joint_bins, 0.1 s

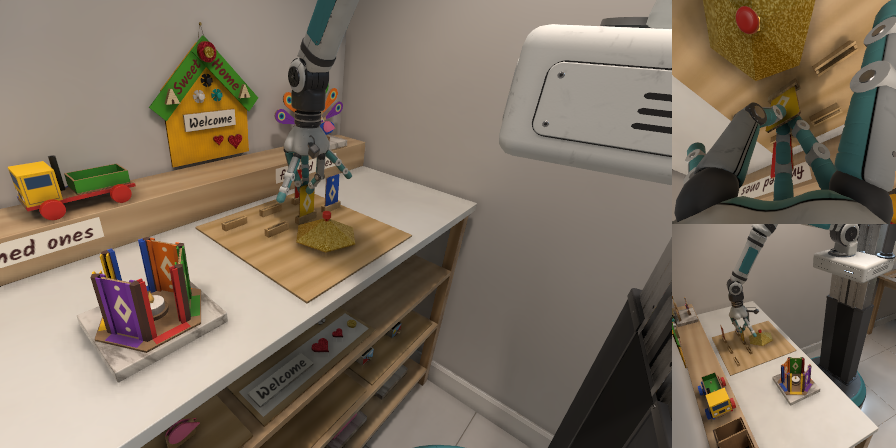R joints 21 64 83 0 32 -10, 606 -210 97, 0 0 -100, 98 -20 0, 2, tips 0 -10 147, 112 -36 130, 7 6 151, -6 6 149, -113 -37 129. Torso joints 885. Base. Camera 138 480 435, 43 -78 -46, -86 -51 6

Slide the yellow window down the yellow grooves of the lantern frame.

128 127 129 128 129 128 0 128 130 127 125 129 130 127 127 127 129 127 127 130 128 129 128 128 128 128
